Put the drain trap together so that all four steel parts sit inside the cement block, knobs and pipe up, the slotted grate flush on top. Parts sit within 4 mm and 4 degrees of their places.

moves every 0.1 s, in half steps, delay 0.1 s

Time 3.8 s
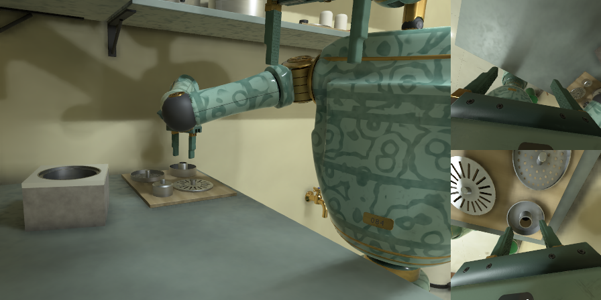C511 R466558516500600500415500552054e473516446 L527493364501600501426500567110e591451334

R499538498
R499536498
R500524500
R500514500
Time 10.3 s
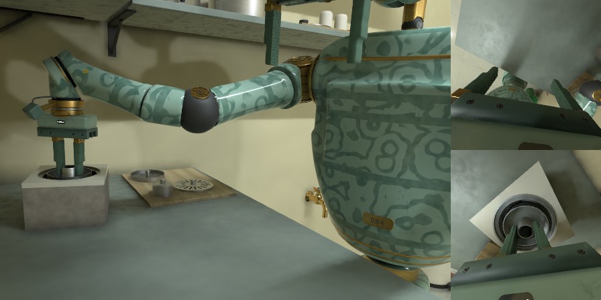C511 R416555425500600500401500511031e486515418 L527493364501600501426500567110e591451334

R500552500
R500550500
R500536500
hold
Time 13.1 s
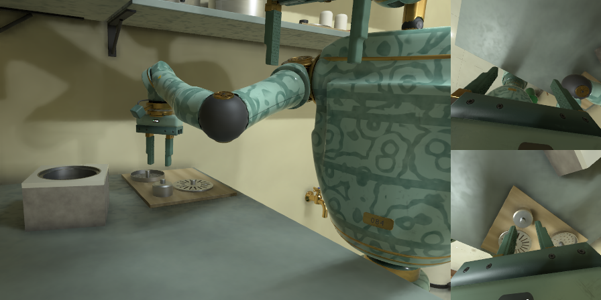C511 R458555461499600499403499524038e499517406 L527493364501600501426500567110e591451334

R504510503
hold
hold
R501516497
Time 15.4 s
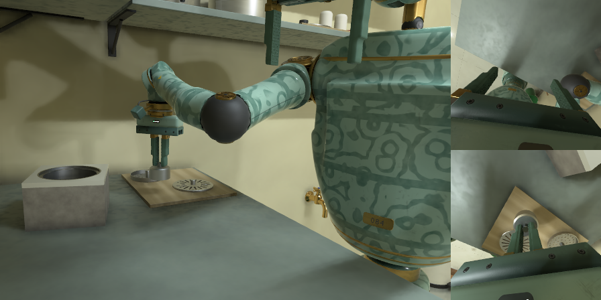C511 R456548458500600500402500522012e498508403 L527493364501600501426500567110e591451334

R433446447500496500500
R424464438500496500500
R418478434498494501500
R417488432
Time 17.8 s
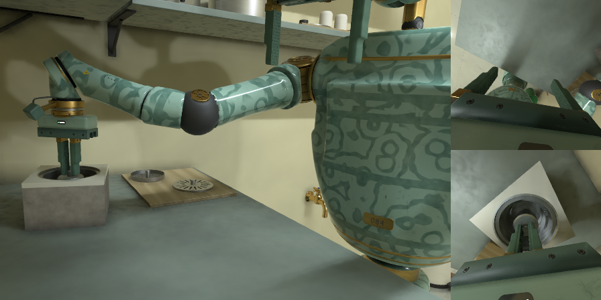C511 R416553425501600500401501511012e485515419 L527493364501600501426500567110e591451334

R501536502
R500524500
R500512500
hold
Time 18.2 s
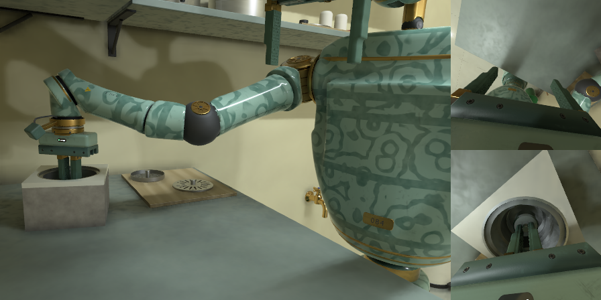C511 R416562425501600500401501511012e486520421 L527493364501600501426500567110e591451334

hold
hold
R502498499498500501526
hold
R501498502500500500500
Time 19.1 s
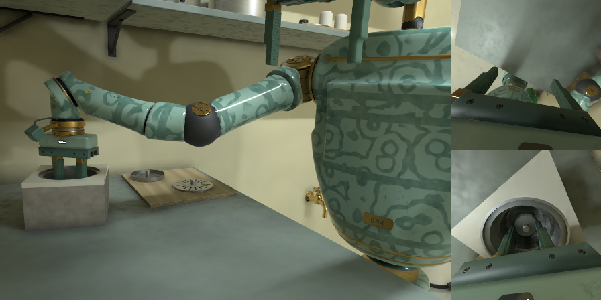C511 R416562425500600500401500511038e486520421 L527493364501600501426500567110e591451334

R503444501500508500500
R502414504500508500500
R506406513500508500500
R515428544500510500500
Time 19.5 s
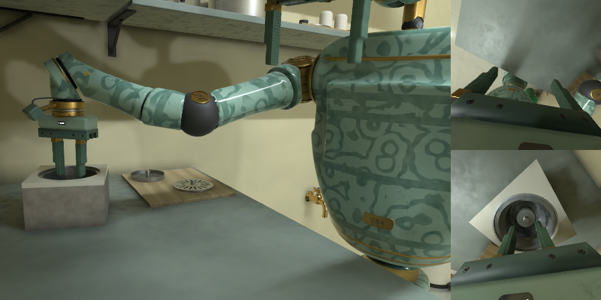C511 R416547426500600500401500516038e485511418 L527493364501600501426500567110e591451334

R527464576499510498500
R534494599501508497500
R538512606502508499500
R539520608502508499500
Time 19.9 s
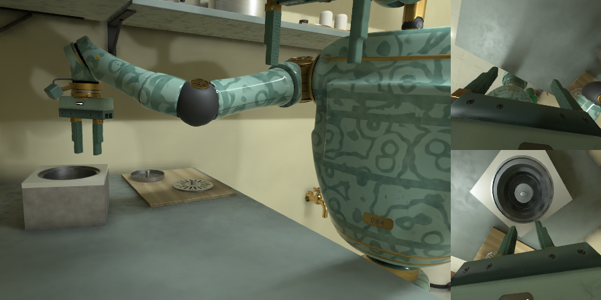C511 R421543441500600499402500522038e485509417 L527493364501600501426500567110e591451334

R537522609502510499500
R538520611502510499500
R538520611502510499500
R537520609502508499500
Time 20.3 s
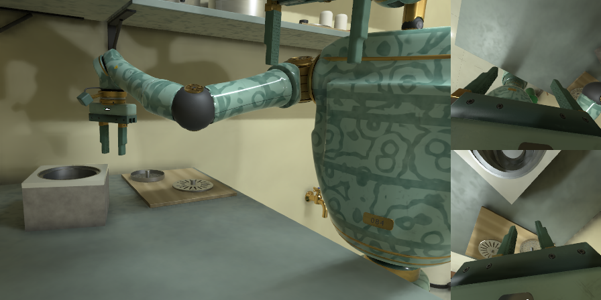C511 R429548466499600500404500529038e482512422 L527493364501600501426500567110e591451334

R536520607500508500500
R536520607500508500500
R537522605500510500500
R533528593502510499500
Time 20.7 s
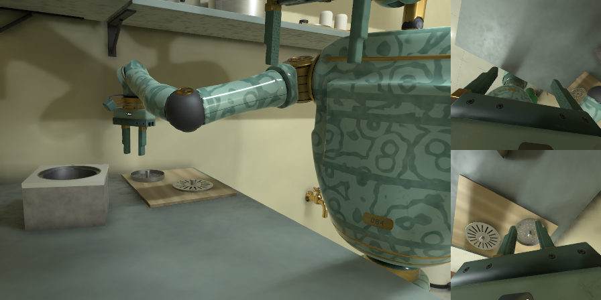C511 R436552488499600499406500535038e477514433 L527493364501600501426500567110e591451334

R526536579502508499500
R516540550502508499500
R508538525500508500500
R505522509501506502500
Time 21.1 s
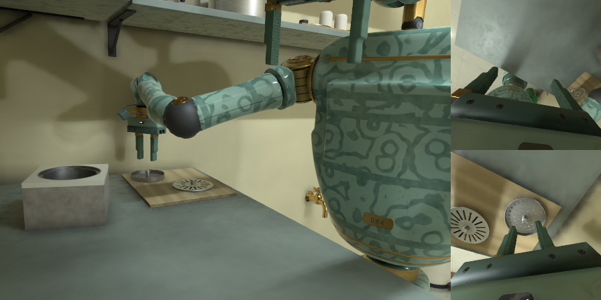C511 R440560500500600500409500541038e476520441 L527493364501600501426500567110e591451334

R502508504
hold
hold
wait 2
R502498499
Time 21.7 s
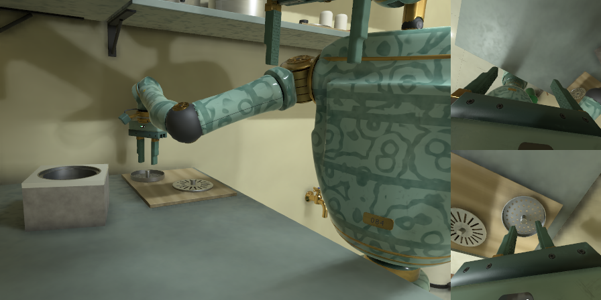C511 R440561501499600500409499542038e477522441 L527493364501600501426500567110e591451334

R501498497
hold
hold
hold
R501516497
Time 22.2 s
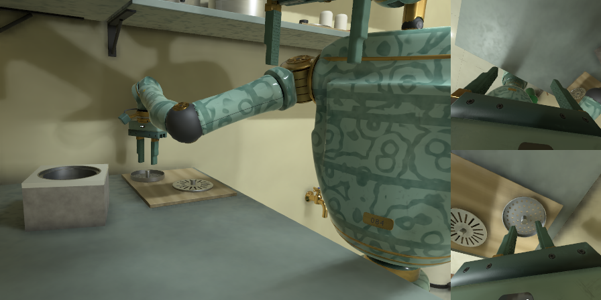C511 R440561500499600500409499542038e477522441 L527493364501600501426500567110e591451334

R502530495
R502536495
R501532497
R501526497
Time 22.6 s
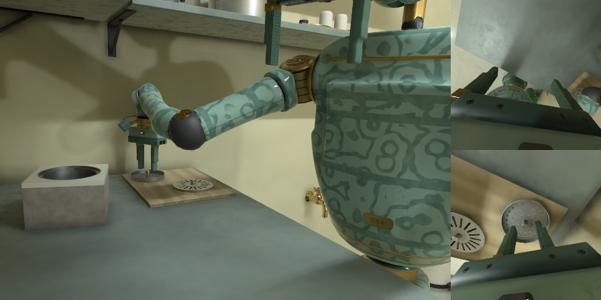C511 R440568499500600500409500542038e479527441 L527493364501600501426500567110e591451334

R500516500
R500506500
hold
hold
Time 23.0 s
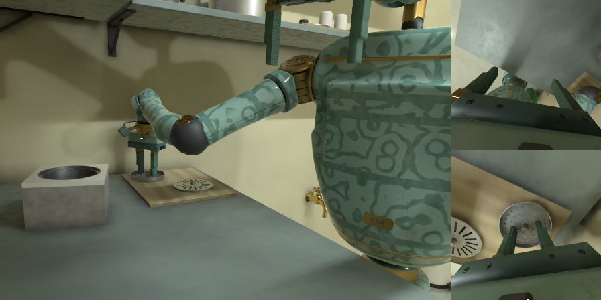C511 R440570499500600500409500542038e480529441 L527493364501600501426500567110e591451334

R501500502500500500462
hold
hold
hold
hold
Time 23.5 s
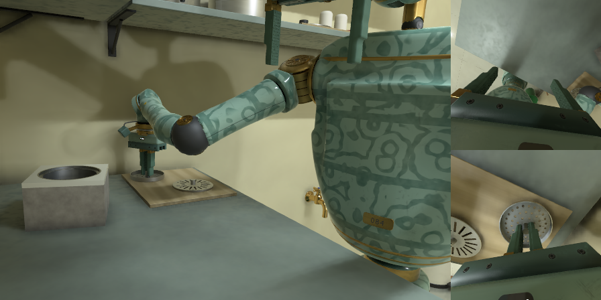C511 R440571499500600500409500542012e480529441 L527493364501600501426500567110e591451334

hold
R502474499500496500500
R501448497500492500500
R498424487500492500500
R494414474499492498500
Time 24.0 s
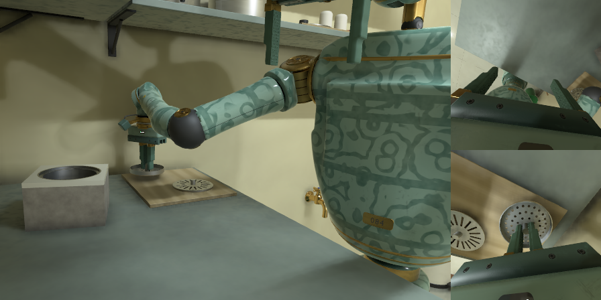C511 R440562498499600500407499538012e478521439 L527493364501600501426500567110e591451334

R486414454499492498500
R480426434500492500500
R475446419500490500500
R469464408500490500500
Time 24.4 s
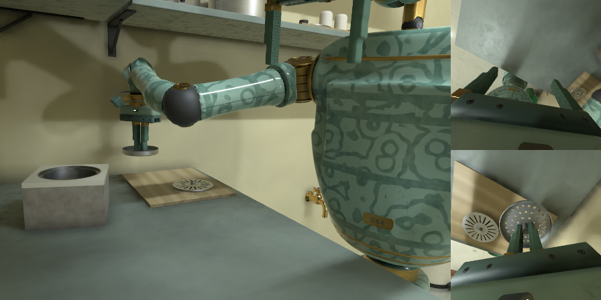C511 R436546485500600500405499532012e477509430 L527493364501600501426500567110e591451334

R467480403500492500500
R466490401500492500500
R465494399500492500500
R466492401498492501500
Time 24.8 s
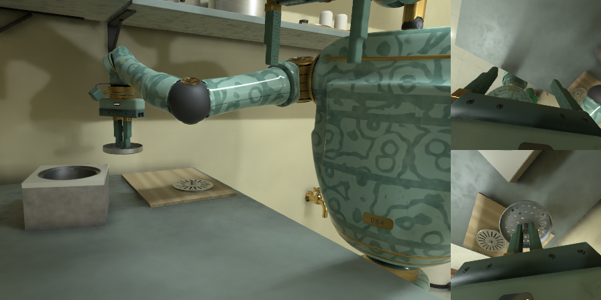C511 R429543465500600501404500526012e482508421 L527493364501600501426500567110e591451334

R467492400498490501500
R467492400498490501500
R465492399498492501500
R467492403498492501500
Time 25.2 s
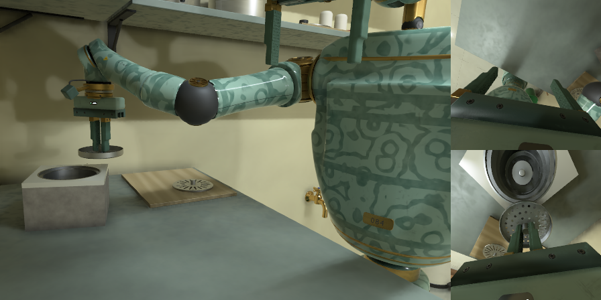C511 R422542443500600501402500520012e485508417 L527493364501600501426500567110e591451334

R468494411499490503500
R474498421499490503500
R481506445498492501500
R486514464498492501500
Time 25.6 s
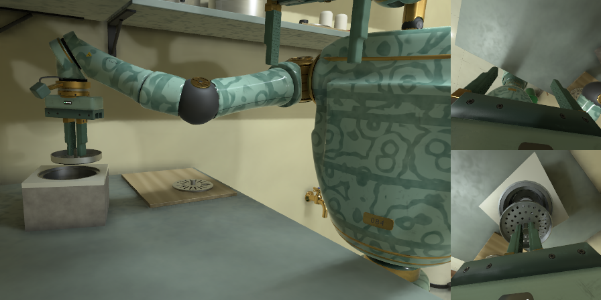C511 R417542426500600501401500513012e485508417 L527493364501600501426500567110e591451334

R493510486
R498504496
hold
hold
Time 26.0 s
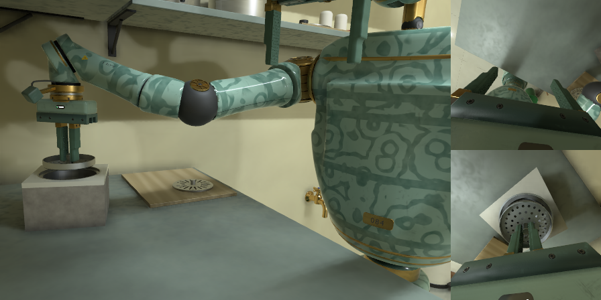C511 R416544424500600500401500511012e485509418 L527493364501600501426500567110e591451334

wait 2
R501508502
R501520502
R501534502
R499540503
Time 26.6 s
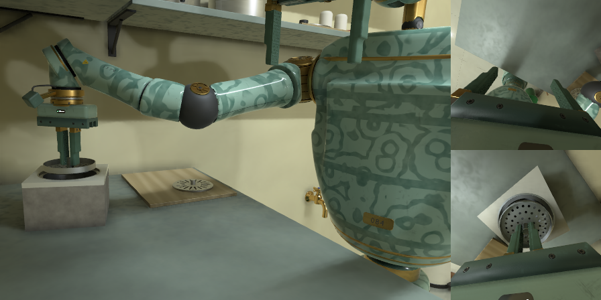C511 R416548425500600500401500511012e485512418 L527493364501600501426500567110e591451334

R501538502
R500532500
R502522499
R501514502
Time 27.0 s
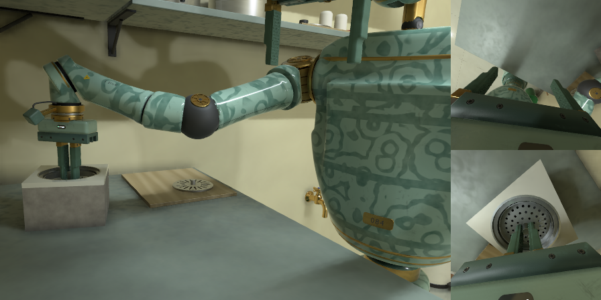C511 R416555425500600500401500511012e486517420 L527493364501600501426500567110e591451334

R500506500
hold
hold
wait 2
R501498502500500500525
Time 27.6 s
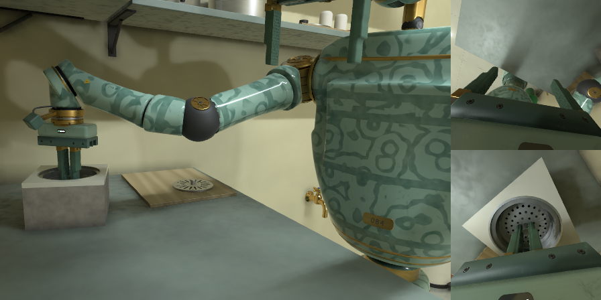C511 R416557424500600500401500511012e486517420 L527493364501600501426500567110e591451334

hold
hold
hold
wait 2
R503474501500504500500
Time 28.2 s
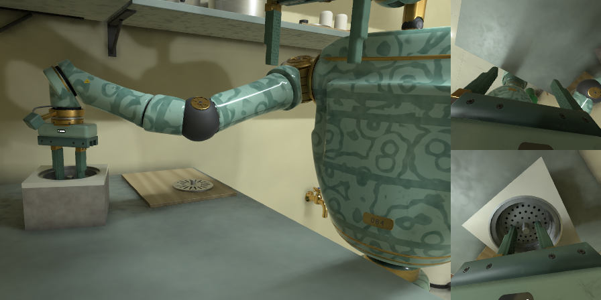C511 R416556425500600500401500511037e486517420 L527493364501600501426500567110e591451334

R506448504500506500500
R523434520500506500500
R544442538500506500500
R565466559500508500500
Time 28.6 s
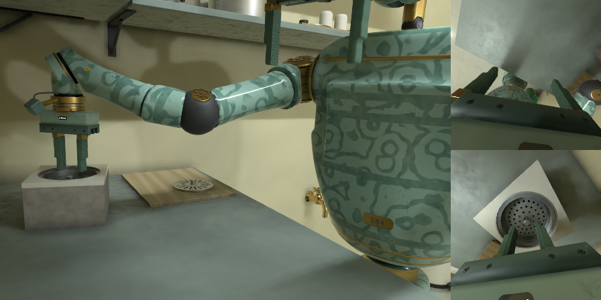C511 R419546427500600500401500515037e487511415 L527493364501600501426500567110e591451334

R581494571502508499500
R586510578501508497500
R587512579501508497500
R586512578501508497500
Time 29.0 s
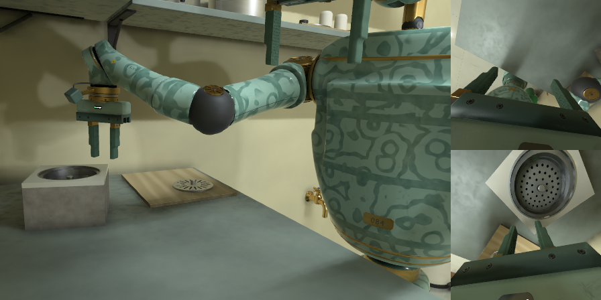C511 R432544440499600499402499520037e493512409 L527493364501600501426500567110e591451334

R588512577503508496500
R588510577503508496500
R586510578501508497500
R586510578501508497500
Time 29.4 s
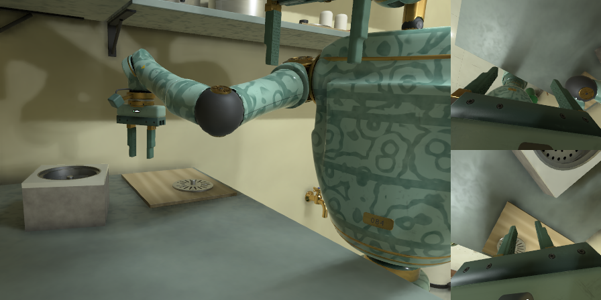C511 R452547457499600500404499526037e496511406 L527493364501600501426500567110e591451334

R587512579501508497500
R586516578501508497500
R582522573502508499500
R566540561502508499500
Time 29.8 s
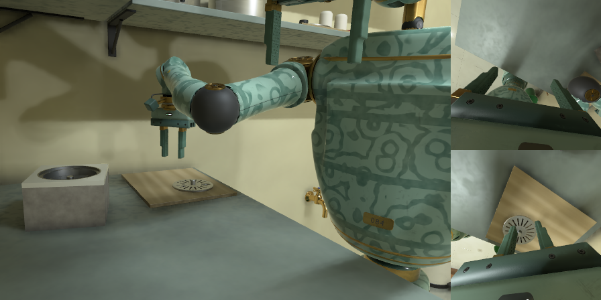C511 R469550474499600499405500532037e493511409 L527493364501600501426500567110e591451334

R548554547502508499500
R528556529502508499500
R513546513500506500500
R505526502500504500500
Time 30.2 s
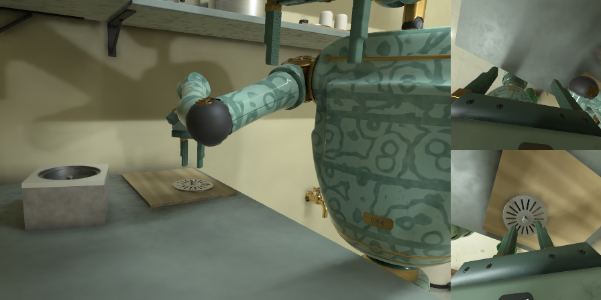C511 R477560482500600500407499537037e493521414 L527493364501600501426500567110e591451334

hold
hold
hold
R499520503
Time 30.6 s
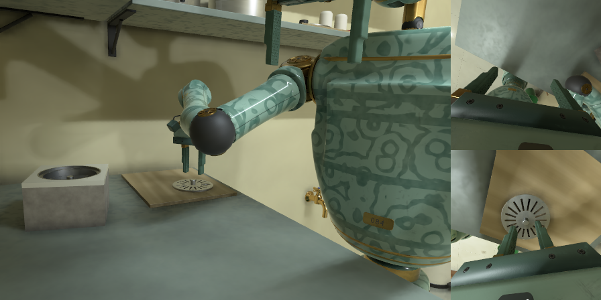C511 R477563482499600500408499538037e493523414 L527493364501600501426500567110e591451334

R498538501
R500538500
R500526500
hold
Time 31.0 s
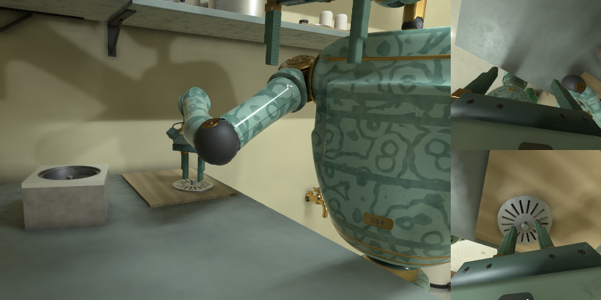C511 R477569482500600500408500538037e497530415 L527493364501600501426500567110e591451334

hold
hold
R500500500500500500462
hold
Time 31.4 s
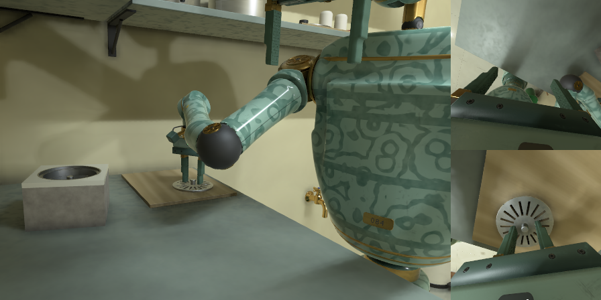C511 R477570482500600500408500538037e497530415 L527493364501600501426500567110e591451334

hold
hold
R503498501
hold
hold
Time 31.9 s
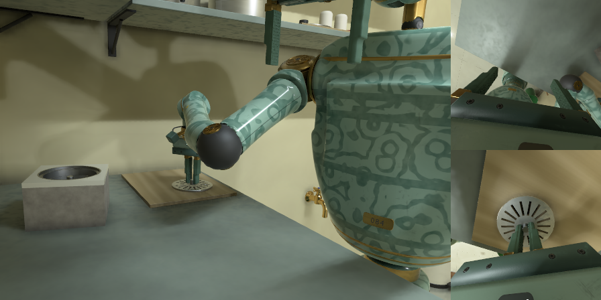C511 R477570482500600500408500538013e497530415 L527493364501600501426500567110e591451334

hold
R500474500500496500500
R498446496500494500500
R490420489500492500500
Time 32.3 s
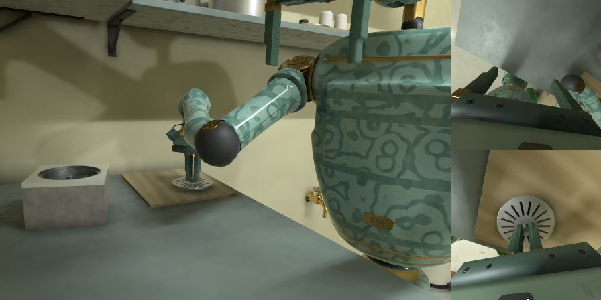C511 R477565482499600500407499536013e495525414 L527493364501600501426500567110e591451334

R481406480500492500500
R462410465500492500500
R443426450500492500500
R430452437500492500500
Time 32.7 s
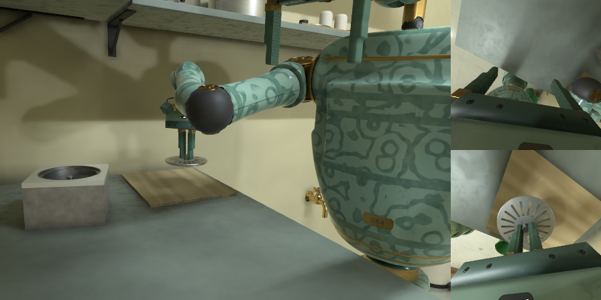C511 R470548475500600501405499531013e492509409 L527493364501600501426500567110e591451334

R422470430500492500500
R418484427500492500500
R416490426499492503500
R417494425499494503500
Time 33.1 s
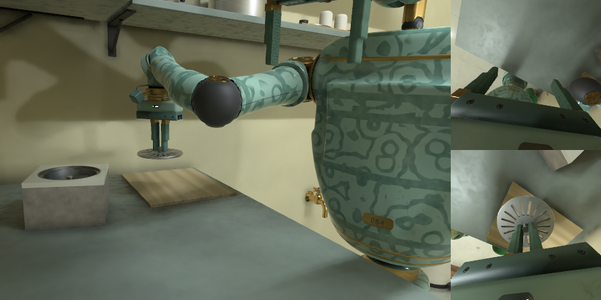C511 R453543459500600501403500525013e496508405 L527493364501600501426500567110e591451334

R417494423498494501500
R415494424498492501500
R416494426497492504500
R416494426497492504500
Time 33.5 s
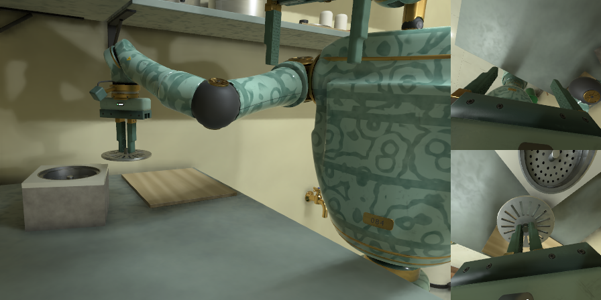C511 R436542443500600501402500520013e494509408 L527493364501600501426500567110e591451334

R417494425499492503500
R423496431499492503500
R434500439496492502500
R452508457496492502500
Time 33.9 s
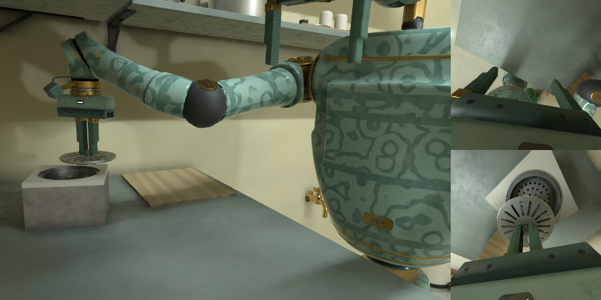C511 R422541430500600501401500515013e489509413 L527493364501600501426500567110e591451334

R468516471496492502500
R484514486
hold
hold
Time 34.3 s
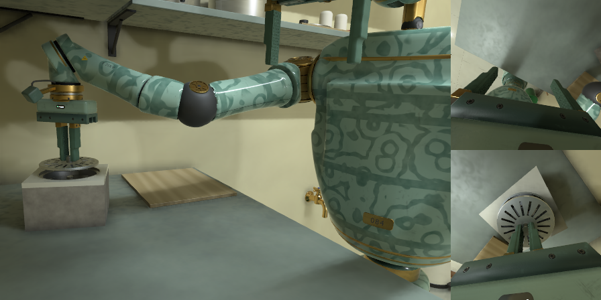C511 R416544425500600500401500511013e484509419 L527493364501600501426500567110e591451334

hold
hold
hold
R503512501
R503524501
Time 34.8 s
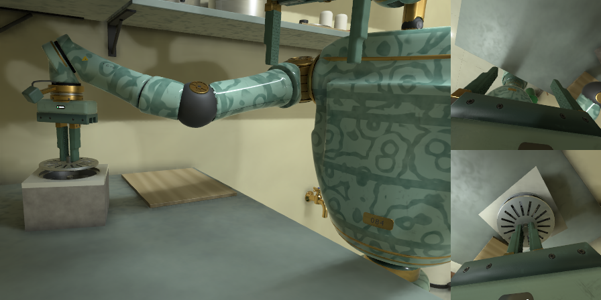C511 R416544425500600500401500511013e484510419 L527493364501600501426500567110e591451334

R501528502
R500520500
R502510499
R503502501
